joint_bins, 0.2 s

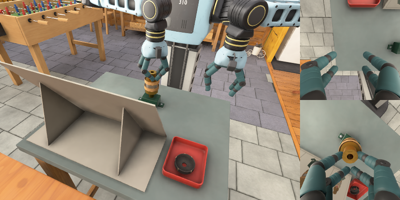R joints 100 7 -94 88 -79 88 130, 419 54 144, -1 0 -100, -65 76 0, 25, tips 19 -20 131, 19 21 131, -19 9 127, -19 -7 127. L joints 118 75 -110 125 -81 91 -35, 385 283 153, 0 0 -100, 10 -100 0, 56, tips 19 36 131, 19 -37 131, -19 -36 131, -19 37 131. Torso joints 656. Base. Camera 900 278 458, -70 -34 -63, -46 89 3

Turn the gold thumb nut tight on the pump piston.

132 133 124 131 132 125 209 22 128 127 129 128 130 129 128 128 128 128 128 127 128 128 128 128 128 128 128 130 128 128 128 128 128 128 128 128 128 128 128 128 128 128 128 128
